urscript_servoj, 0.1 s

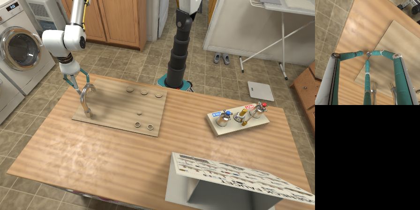R joints 88 135 -112 87 92 -66 -78, -84 -814 40, 0 0 -100, 87 50 0, 30, tips 0 -22 199, 19 11 199, -18 11 199. Torso joints 427. Base. Camera 571 -982 698, -36 47 -81, 75 66 5
servoj([1.5382, 2.3528, -1.9506, 1.5267, 1.6139, -1.1551, -1.3633])
rq_move(211)
set_thumb([0.000, -0.022, 0.199])
set_index([0.019, 0.011, 0.199])
set_middle([-0.018, 0.011, 0.199])
set_torso([0.427])
set_base([0.000, 0.000, 0.0000])

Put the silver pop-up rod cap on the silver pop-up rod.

servoj([1.5642, 2.3459, -1.9935, 1.5150, 1.6009, -1.1302, -1.3624])
set_base([0.000, 0.000, 0.0002])
